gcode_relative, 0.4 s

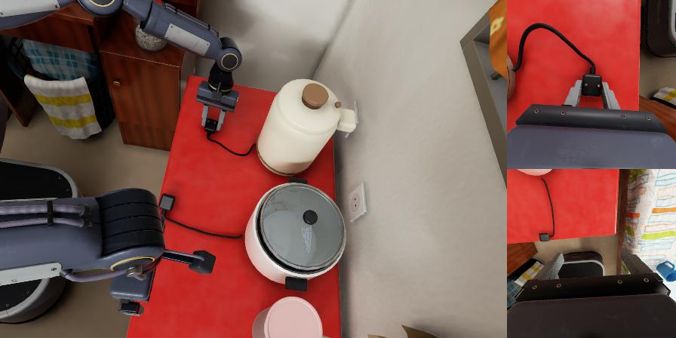R 563 -151 270, 0 0 -100, 0 -100 0, 110. L 625 339 22, -4 -33 -94, -99 14 0, 36. Camera 635 -252 850, 14 48 -87, 98 8 20

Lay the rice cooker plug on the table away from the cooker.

T1 G91 G1 X0.0 Y0.1 Z0.0
T2 G91 G1 X0.3 Y1.1 Z2.6 A0.0 B0.0 C0.0 S58.1
